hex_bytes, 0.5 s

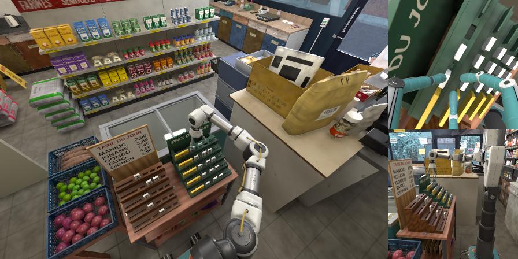R 4 917 638, -2 100 5, 49 5 -87, 28, tips 0 -21 200, 18 11 199, -18 11 200. Base. Camera 1187, 0 76 65, 100 0 0

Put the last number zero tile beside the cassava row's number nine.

24992387D8598057E0D70800800800800800800800800800800800800
